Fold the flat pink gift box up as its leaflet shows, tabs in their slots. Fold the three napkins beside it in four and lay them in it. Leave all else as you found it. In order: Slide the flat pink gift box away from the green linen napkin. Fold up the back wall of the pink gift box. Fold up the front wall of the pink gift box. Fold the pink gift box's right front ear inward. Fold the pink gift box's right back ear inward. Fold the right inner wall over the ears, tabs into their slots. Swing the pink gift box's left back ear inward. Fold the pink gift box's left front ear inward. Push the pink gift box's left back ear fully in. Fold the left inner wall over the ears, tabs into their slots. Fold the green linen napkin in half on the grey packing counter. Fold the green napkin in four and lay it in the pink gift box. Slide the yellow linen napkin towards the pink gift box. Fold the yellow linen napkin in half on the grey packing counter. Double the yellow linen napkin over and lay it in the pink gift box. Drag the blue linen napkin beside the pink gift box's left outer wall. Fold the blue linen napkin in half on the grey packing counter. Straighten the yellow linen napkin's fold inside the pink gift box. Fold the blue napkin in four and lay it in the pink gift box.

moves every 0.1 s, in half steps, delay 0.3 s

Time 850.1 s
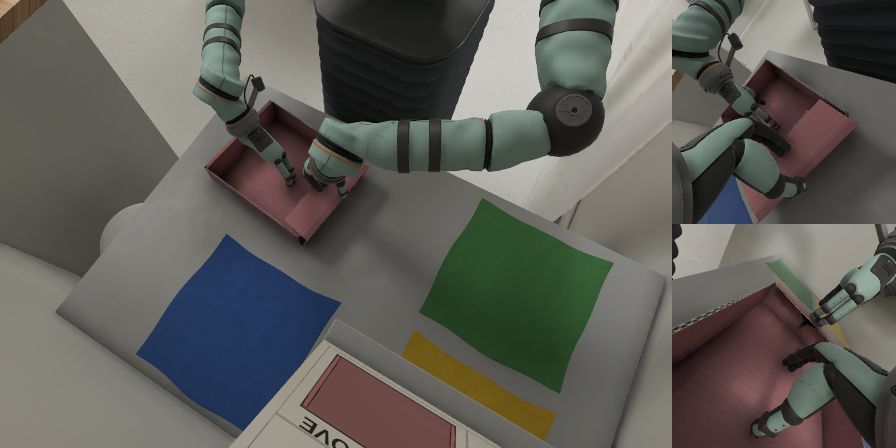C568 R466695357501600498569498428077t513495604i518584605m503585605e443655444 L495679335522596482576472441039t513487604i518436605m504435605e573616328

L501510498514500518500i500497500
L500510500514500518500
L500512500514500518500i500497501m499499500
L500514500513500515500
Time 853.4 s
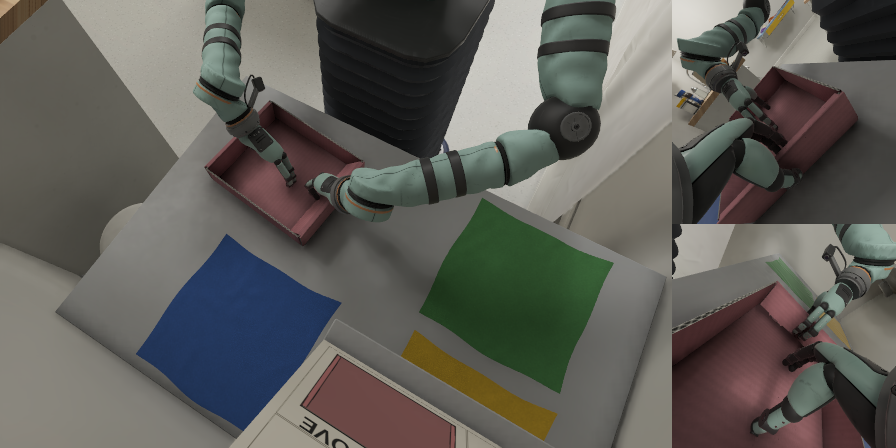C568 R466696357501600499569499428076t513496605i518584605m503585605e443655444 L494692335499600500579500438030t513475604i518432605m503432605e579630334

Lt500495498
hold
Lt500497499
Rm500499502 Lt500496499i500505499m500502500
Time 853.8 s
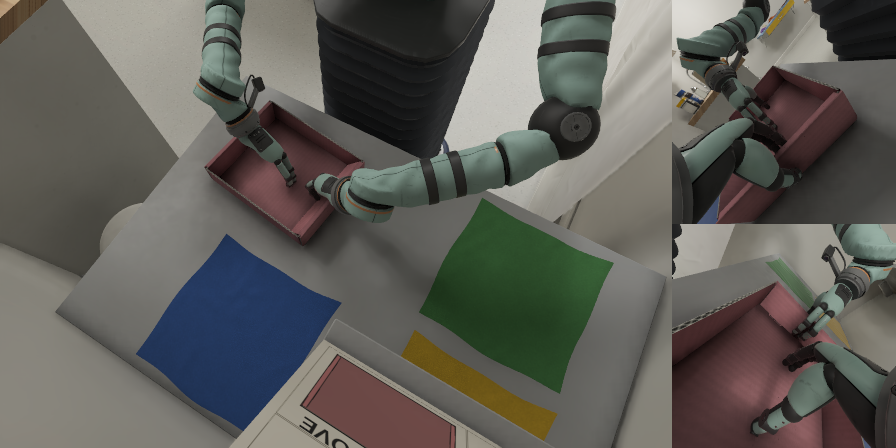C568 R466696357501600499569499428076t513496605i518584605m504585605e443655444 L495692335499600500579500438028t513474604i518433606m503433605e579630334

Lt500495499i500506499
Lt500494498m500503499
Lt501492498i500506499
L500500500i500507499
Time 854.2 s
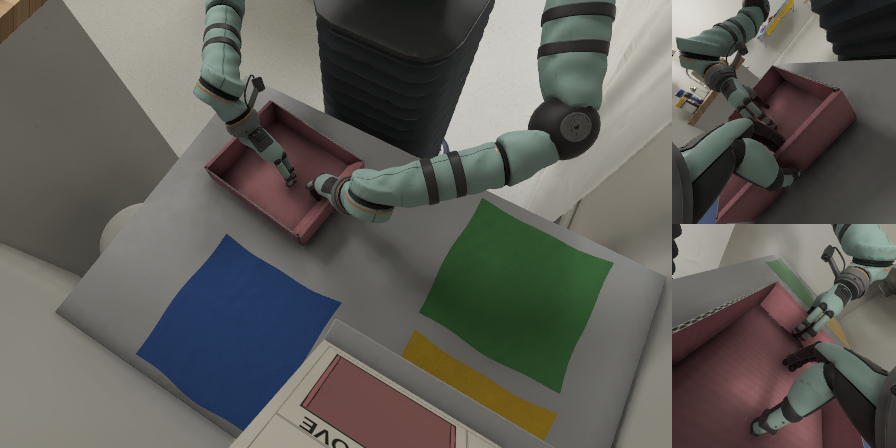C568 R466695357501600499569498428076t513496605i518584605m504585605e443655444 L495692335500600500579500438026t513473604i518435605m503434605e579630334

Lt501491497i500508499m500503500
Lt501490497
Lt501489497i499509499m500503500
Lt501488496m500504499
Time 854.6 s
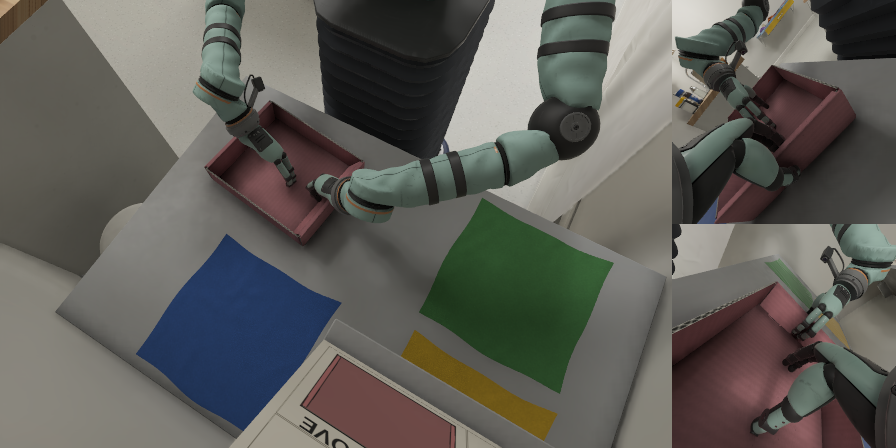C568 R466695357501600498569498428076t513496605i518584605m504584606e443655444 L495693335500600500579500438024t513472603i518436605m503435604e579630335

Lt501486495i499510498
Rm499500500 Lt501485495i500510498m500504499
Lt502484495i500510498
Lt502483494i500510498m500504500
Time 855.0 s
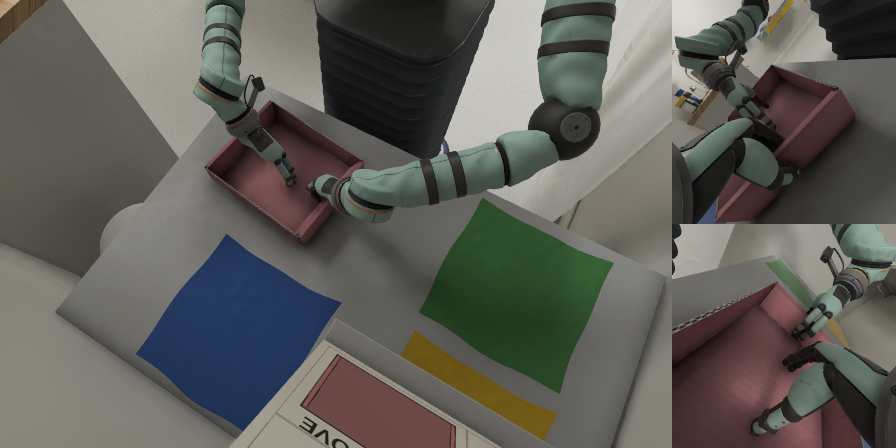C568 R466695356501600498569498428076t513496605i518584605m504584606e443655444 L495693335500600499579500438021t513471603i517438605m503437604e579630334

Lt502482493i500511497
Lt502481492i499513497m501505499
Lt502480492
Lt502479491i499514497m500505498
Lt502478490m500506498
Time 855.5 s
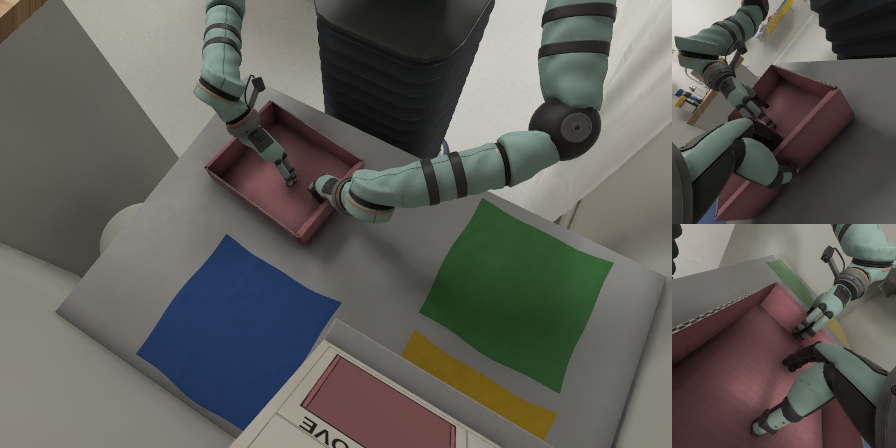C568 R466696356501600499569499428076t513496605i518584605m503584605e443655444 L495693334500600499579500438017t513470603i517440605m503439604e579630334

Lt503477490i500515496
Rm500501501 Lt503476489
hold
Lt503475488i499517495m500506498
Lt503474487m500507498
Lt503473486i499518494
hold
Lt504471485i500519494m500508498
Rm500501501
Rm500501502 Lt504470483i500520493
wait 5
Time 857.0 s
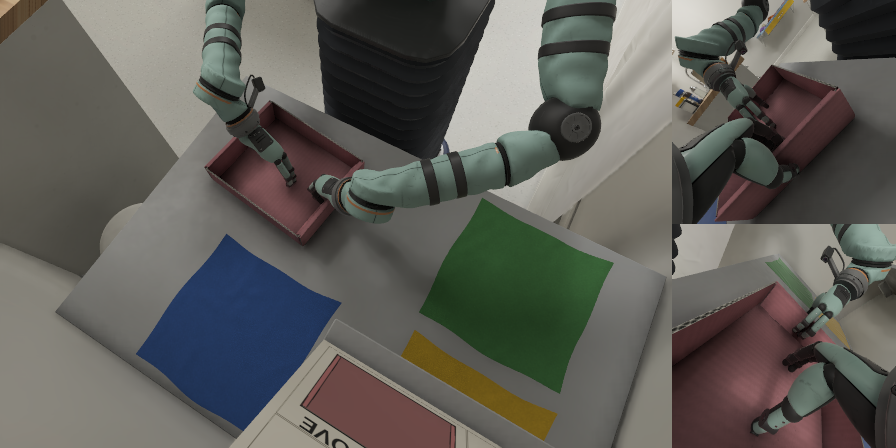C568 R466695356501600498569498428076t513496605i518584605m504584606e443655444 L495693334500600500579500438016t513469603i518441605m503440604e580630334

hold
Rm499502500
hold
hold
Lt504469483m501509497
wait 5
Rt501503500m500503500
hold
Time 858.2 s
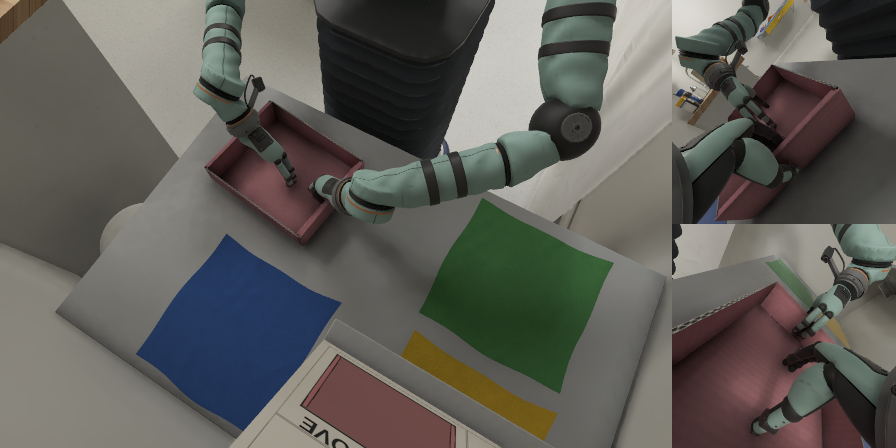C568 R466695357501600499569498428076t513496605i518584605m503584605e443655444 L495693334500600500579500438016t513469603i519441605m504440604e580630334

Rm500503501
hold
hold
hold
Rm499502501
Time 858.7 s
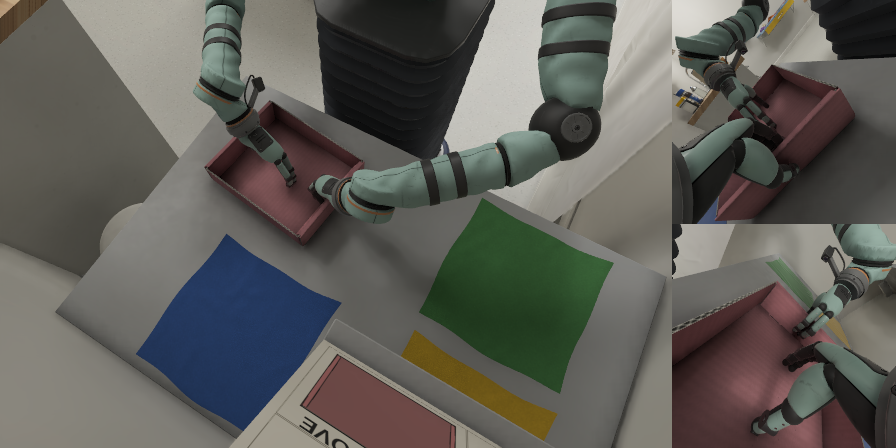C568 R466695357501600499569499428076t513496604i518584605m504585605e443655444 L495693334500600499579500438016t513469603i519441605m504440604e580630334

hold
hold
hold
hold
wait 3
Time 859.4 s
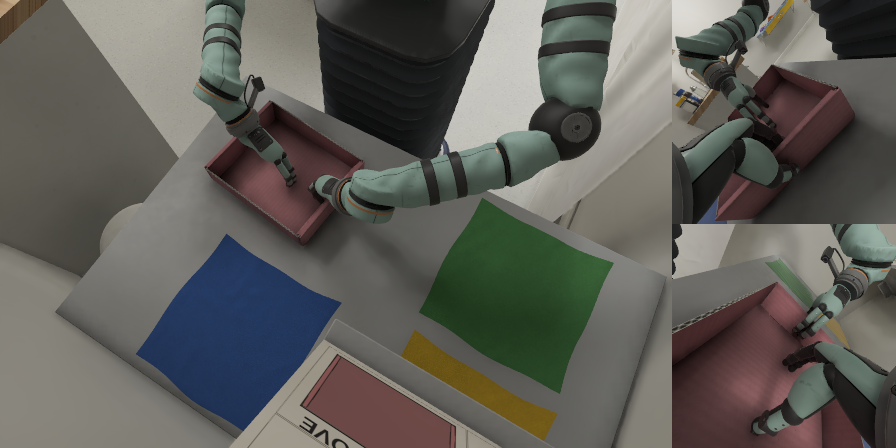C568 R466695357501600499569498428076t513496604i518584605m503584605e443655444 L495693334500600499579500438016t513469603i519441605m504440604e580630334

hold
hold
hold
hold
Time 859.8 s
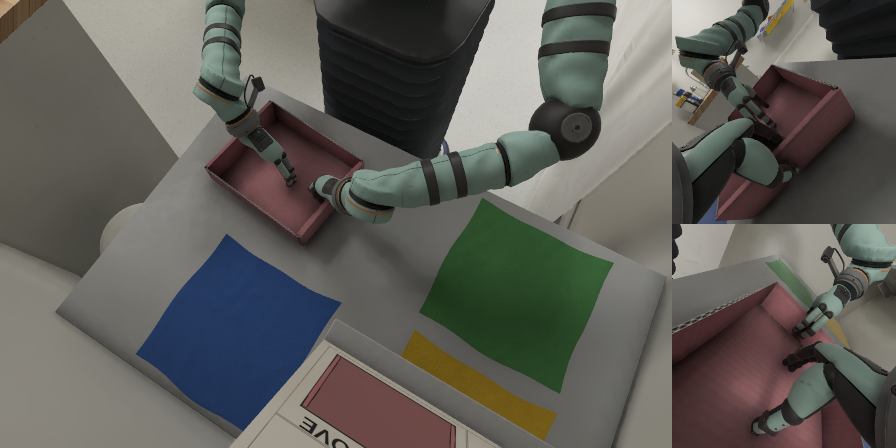C568 R466695357501600499570498428076t513496604i518584605m503584605e443655444 L495693334500600499579500438016t513469603i519441605m504440604e580630334

hold
hold
Rm499503500
hold
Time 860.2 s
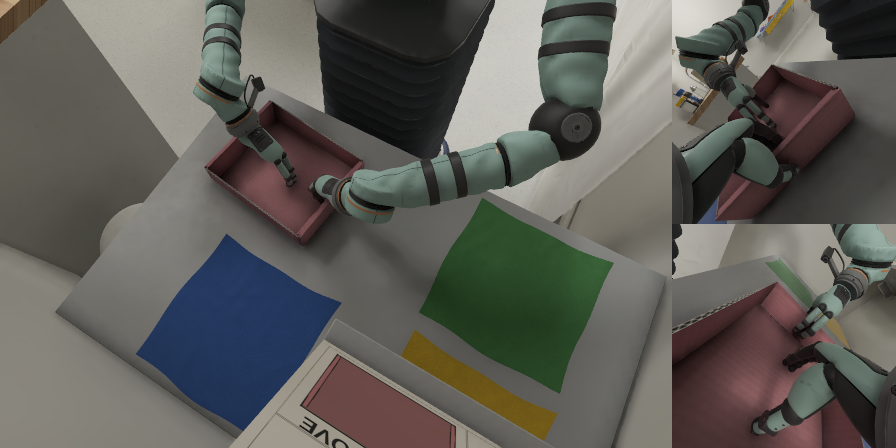C568 R466695357501600499570498428076t513496604i518584605m503584605e443655444 L495693334500600499579500438016t513469603i519441605m504440604e580630334

hold
hold
hold
hold
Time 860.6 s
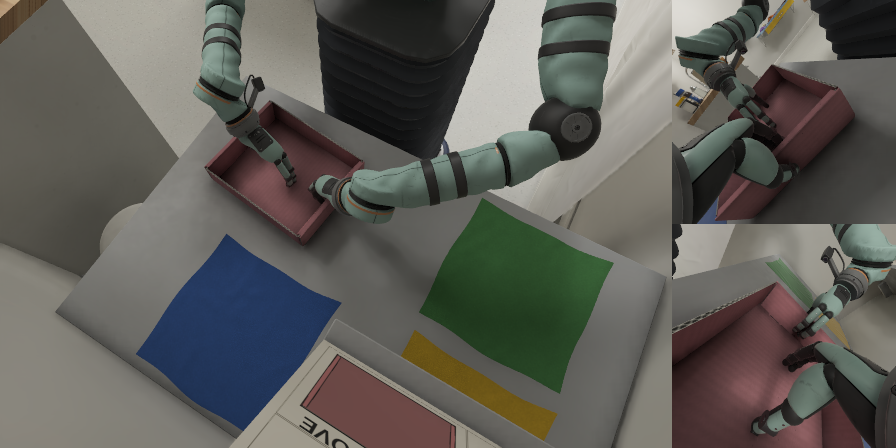C568 R466695357501600499570499428076t513496604i518584605m503584605e443655444 L495693334500600499579500438015t513469603i519441605m504441604e580630334

hold
hold
hold
Rm499503501
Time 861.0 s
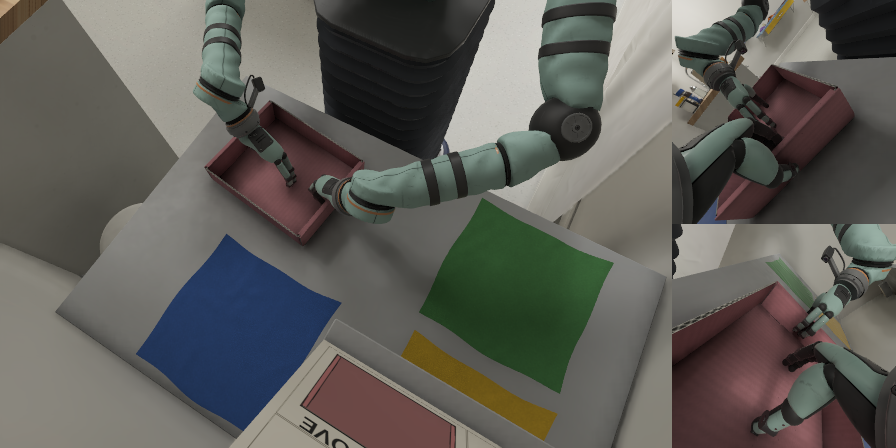C568 R466696357501600499570499428076t513496604i518584605m503584605e443655444 L495693334500600499579500438014t514468603i519442604m504441604e580630334

hold
hold
hold
hold
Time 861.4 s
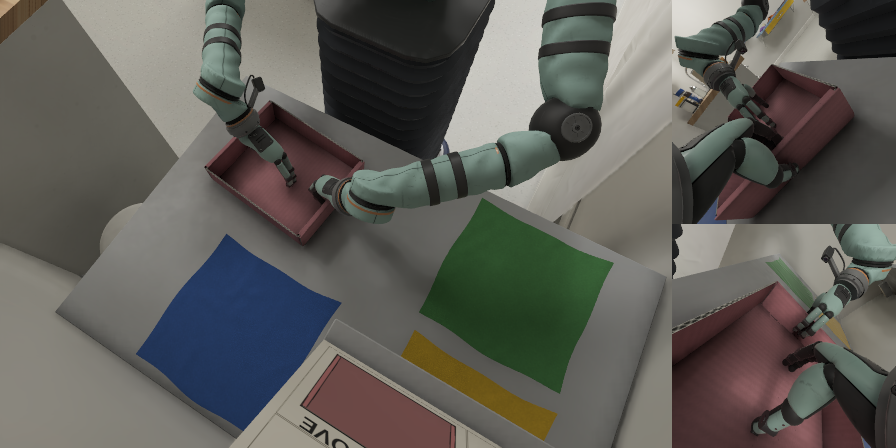C568 R466695357501600499570499428076t513496604i518584605m503584605e443655444 L495693334500600499579500438014t514468603i519442604m504442604e580630334

hold
hold
Rm500503501
Lt505470483
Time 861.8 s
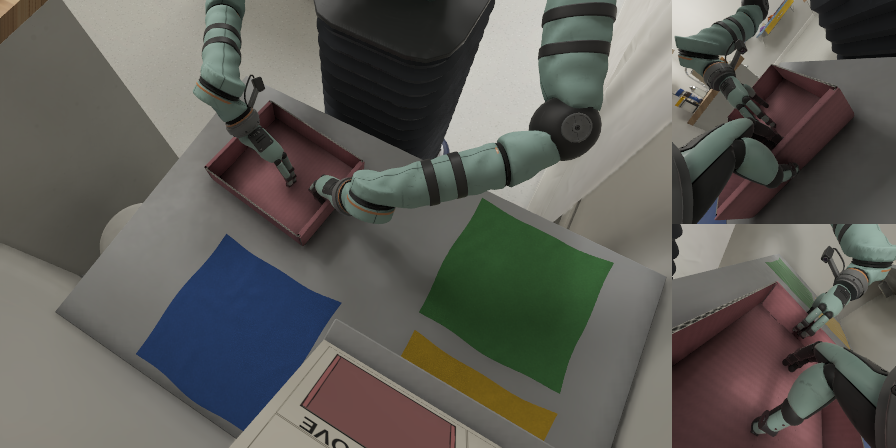C568 R466695357501600499570498428076t513496604i518584605m503584605e443655444 L495693334500600499579500438013t514468603i519443604m504442604e580630334

hold
hold
hold
Rm499503501
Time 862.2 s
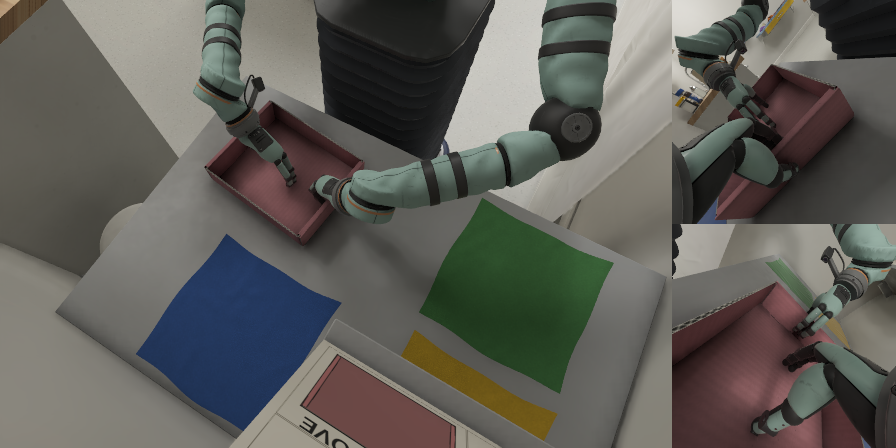C568 R466695356501600499569498428076t513496604i518584605m504584605e443655444 L495693334500600499579500438013t514468603i519443604m504442604e580630334

hold
hold
hold
hold
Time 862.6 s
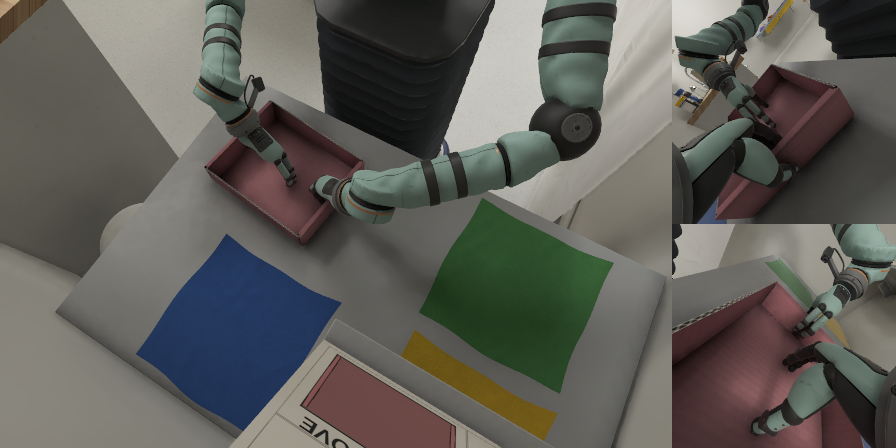C568 R466695356501600499569498428076t513496604i518584605m504584605e443655444 L495693334500600499579500438012t514468603i519443604m504442604e580630334

hold
hold
hold
Rm499504500
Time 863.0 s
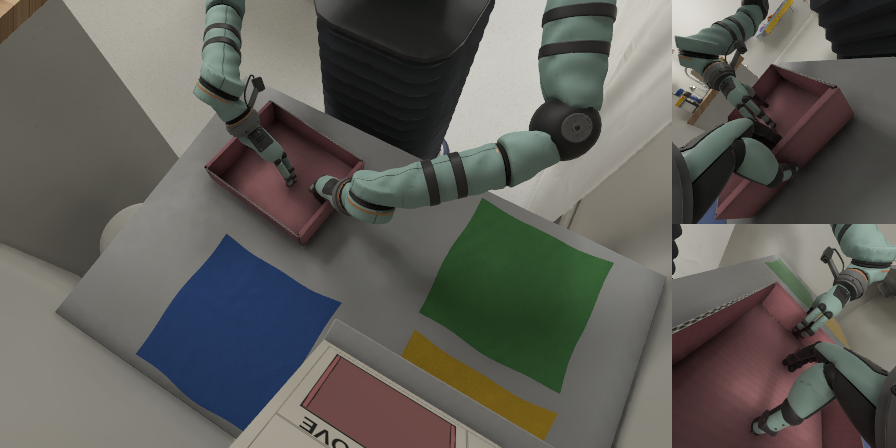C568 R466695356501600498569498428076t513496604i518584605m503584605e443655444 L495693334500600499579500438012t514468603i519443604m504443604e580630334

hold
hold
hold
hold
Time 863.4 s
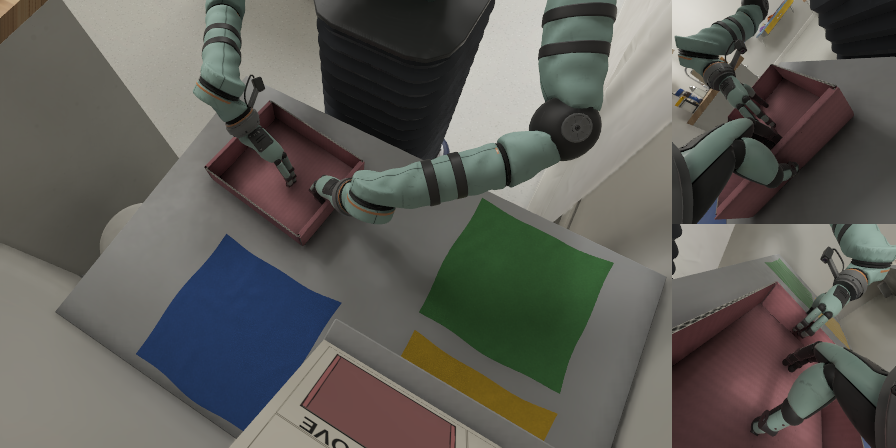C568 R466695356501600499569498428076t513496604i518584605m503584605e443655444 L495693334500600499579500438011t514468603i519444604m504443604e580630334

hold
hold
hold
hold
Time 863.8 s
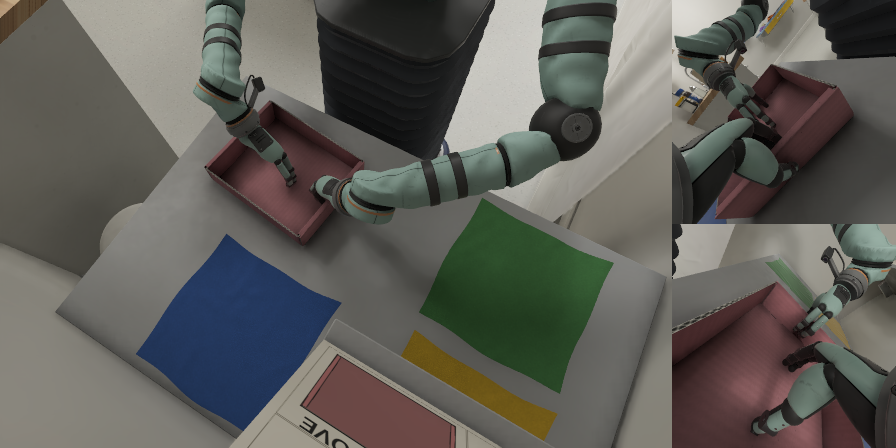C568 R466695357501600499569499428076t513496604i518584605m503584605e443655444 L495693334500600499579500438011t514467603i519444604m504443603e580630334

hold
hold
Rm499504501
hold
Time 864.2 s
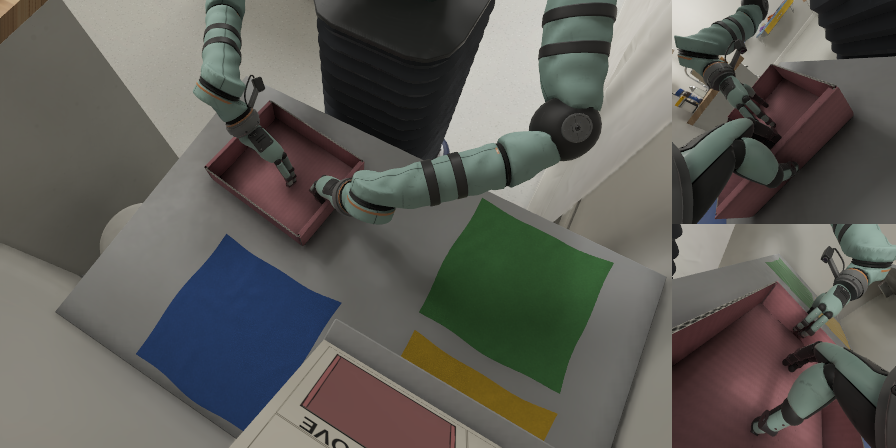C568 R466695356501600499569499428076t513496604i518584605m503584605e443655444 L495693334500600499579499438010t514467603i519444604m504444603e580630334

hold
Rm499505501
hold
hold
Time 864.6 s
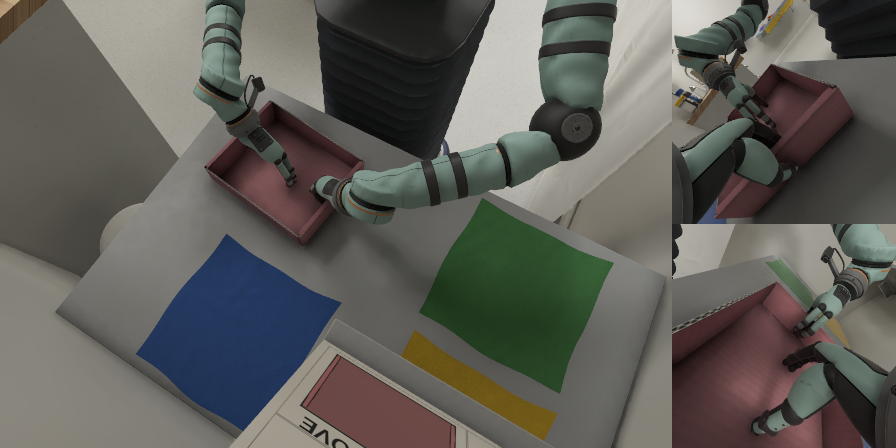C568 R466695356501600499569498428075t513496604i518584605m503584605e443655444 L495693334500600499579499438010t514467603i519445604m504444603e580630334

Rt500502501
Lm500504498
hold
Rm499505500 Li498515495
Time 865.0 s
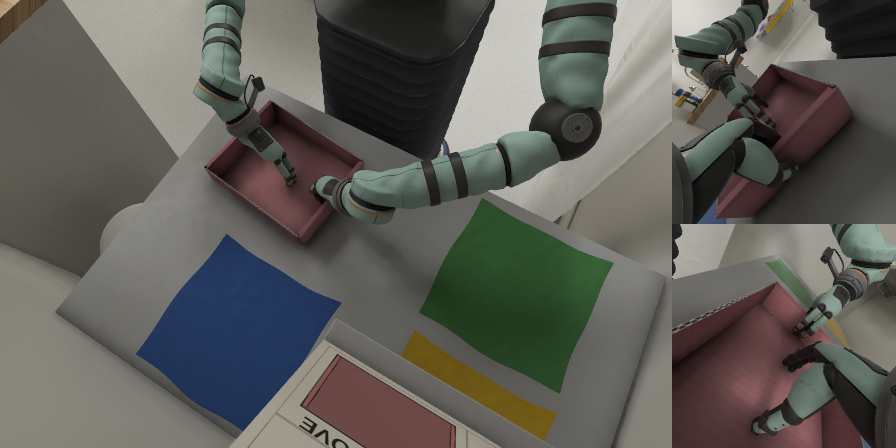C568 R466695357501600498569498428075t513496604i518584605m503584606e443655444 L495693334500600499579499438010t514467603i519445604m504444603e580630334

Rt500502500
hold
Rm500506500 Lm500503499
hold
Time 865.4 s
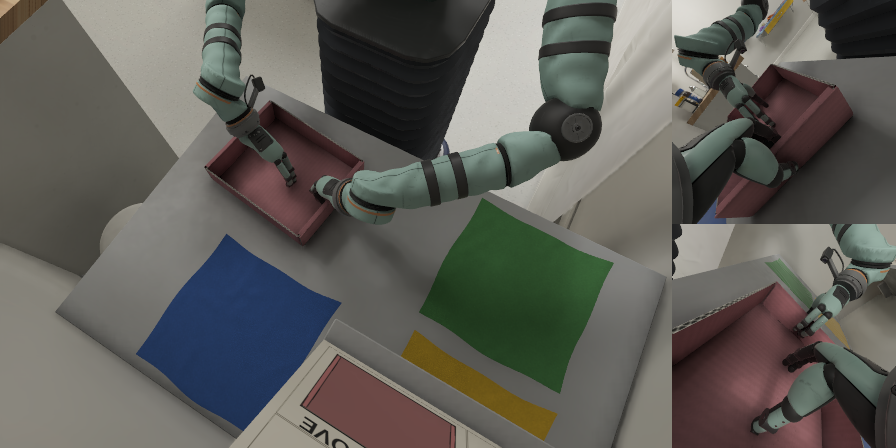C568 R466695357501600499569498428075t513497605i518584605m503584606e443655444 L495693334500600499579499438009t514467603i517445604m504444603e580630334

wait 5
Rm499506499
hold
hold
Rm500503500 Lt504473484i500515494
Rt501504501 Lm500504499
Rm501499501 Li500516494
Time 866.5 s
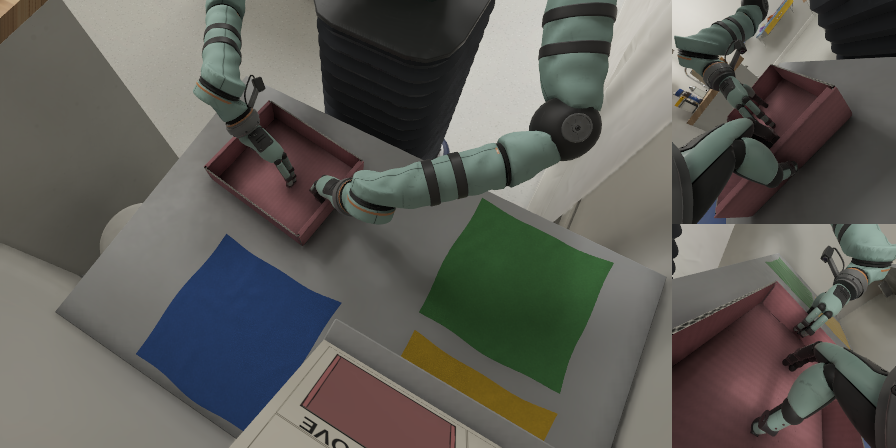C568 R466696356501600499569499428078t513495604i518584605m503588604e443655444 L495693334500600499579500438008t514466602i517445604m504444603e580630334

Rm501498502
Rm501496502 Lt505472484i500519493m500507498
R501506503502500501500m501495502
hold
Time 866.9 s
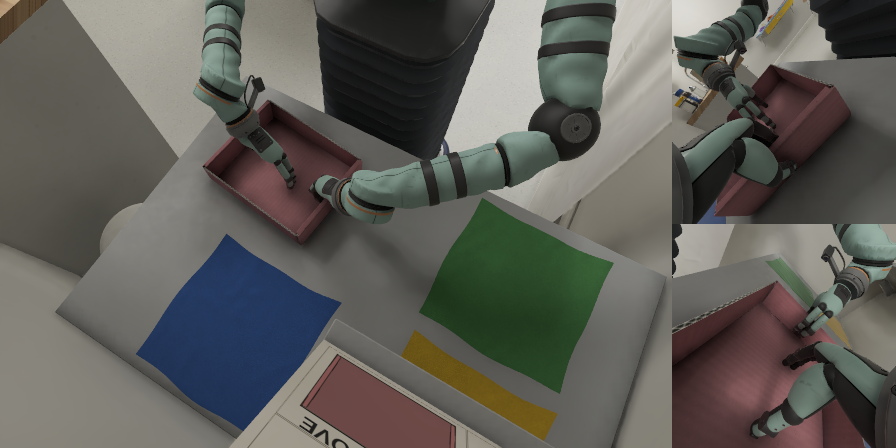C568 R466696356500600499569499428080t513494604i518584605m503590604e443655444 L495693334500600499579500438007t513464602i517445604m504444603e580630335

Rm501495502 Lt504473484i500518493m500506498
R500508504m501495501
Rm501494501
Rm501494501
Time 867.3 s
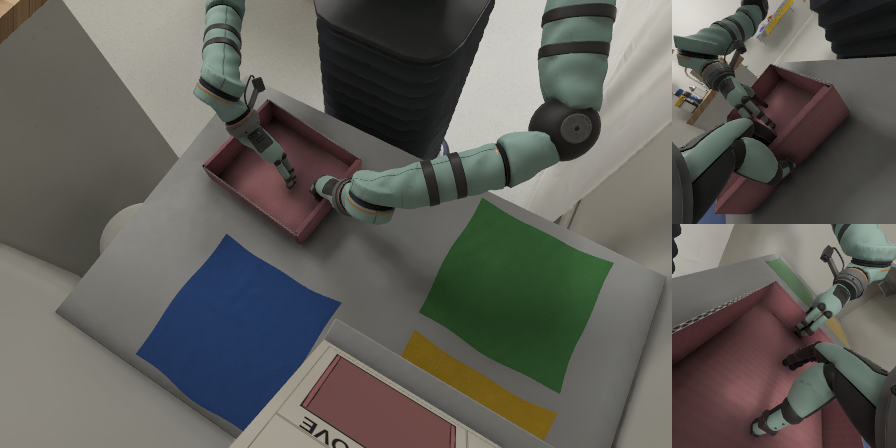C568 R466696356501600499569499428078t513495604i518584605m503587605e443655444 L495693334500600499579500438003t513462602i518447604m503446603e580630335

Rm501493501
R500508504
Rm501493502
Rm502492502 L498500504
L499504502
Rm502492501 L499504502
Rm502491501 L499506502
L499508502
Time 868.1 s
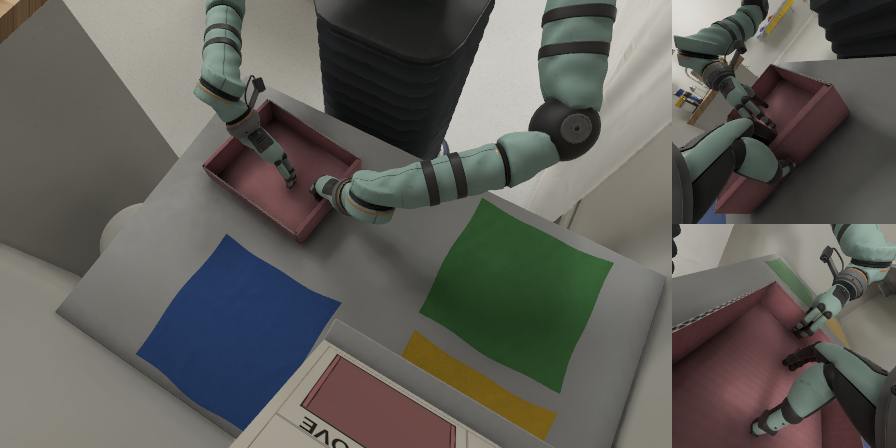C568 R466695356501600499569498428077t513495604i518584605m503587605e443655444 L495693334500600500579500438003t514462602i518446604m503446603e580630335

L499510502
Rm501492501
hold
Rm500494501
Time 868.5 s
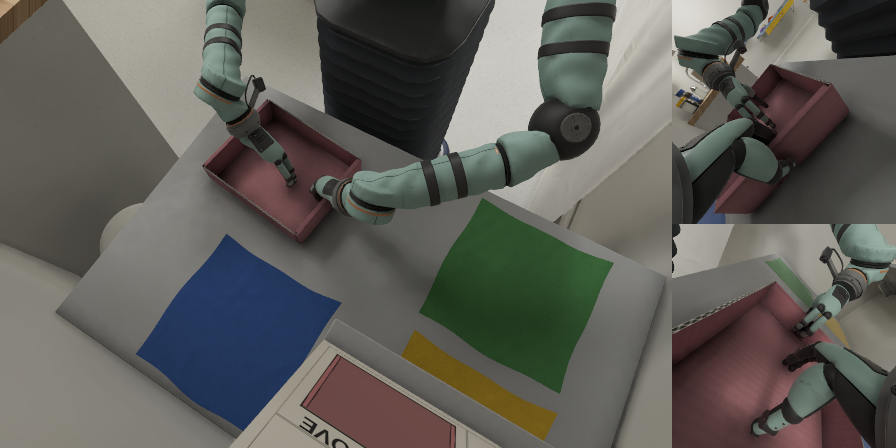C568 R466695356501600499569499428076t513496604i518584605m504584605e443655444 L495693334499600500579500438003t514462602i518446604m503446603e579631335

Lt504474485i499519492m500507498
R498506504
R500496504
R501482507m500495502e500500500
R504470506t501500500m500498501
R506466505t500497500m500504500
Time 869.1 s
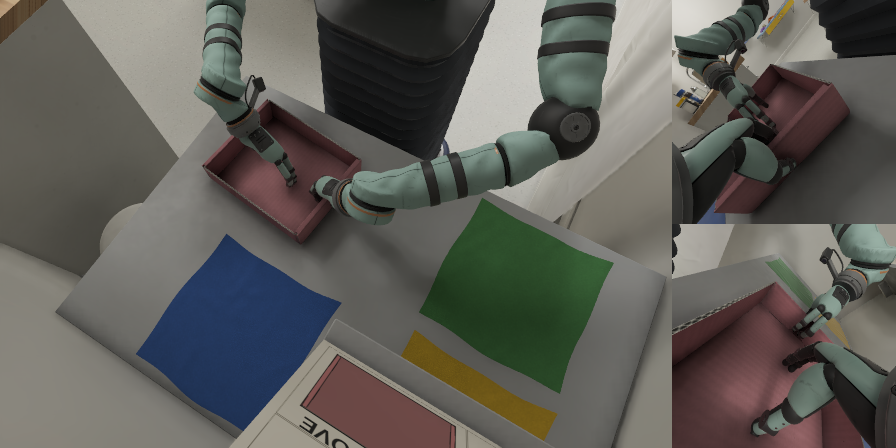C568 R466695356501600499569499428075t513496605i518584605m504583605e443655444 L495693334499600500579500438003t514462602i521447604m503446603e579631335

R511468505m500505499
R518472504500496500500t499497500
R526474502500494500500
R537476498500494500500
